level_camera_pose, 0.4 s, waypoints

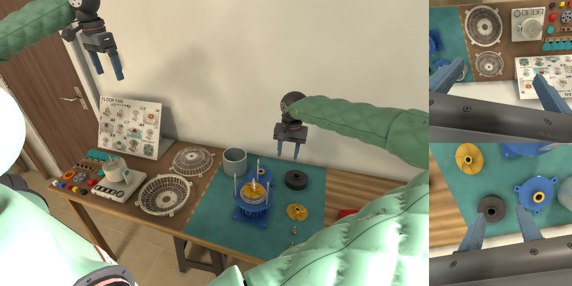R 232 585 695, 0 100 -1, -93 0 38, 48. L -359 237 740, 0 100 0, -78 0 63, 110. Base. Camera 1571, -5 59 81, 100 8 0
R558646424500600499407500538048 L410559435500600500422500563110 B500500500

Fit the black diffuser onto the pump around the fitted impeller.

R575672435500600500407500538048
